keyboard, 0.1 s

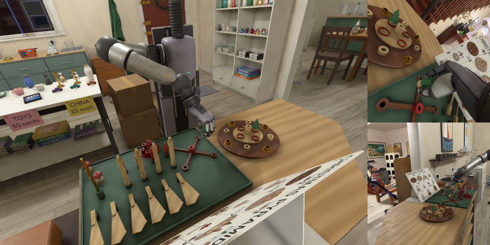R 57 394 536, -1 100 0, 74 1 -67, 18, tips 13 20 105, 18 51 106, 3 50 106, -11 44 102. Base. Camera 485, -4 54 84, 100 7 0

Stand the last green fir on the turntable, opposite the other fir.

> d27 f5 w6 x15
